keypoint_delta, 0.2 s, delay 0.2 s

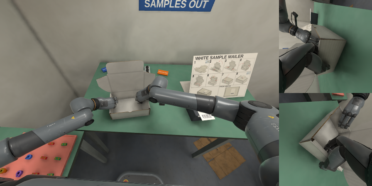R 37 608 438, 19 91 37, -97 22 -5, 39, tips 17 18 124, 26 74 125, 6 72 124, -15 69 121. L -180 601 411, -3 74 68, -100 0 -5, 5, tips 17 -35 124, 24 -56 124, 6 -56 125, -13 -54 121. Base. Head 3 50. Camera 649, 0 77 64, 100 0 0

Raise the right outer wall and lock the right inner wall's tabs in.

R508504493485497516509491518t500506499i500493499m500494500r500495500 L500503501505500499495501498t503486496i499507497m500502499r500504498 B500500500
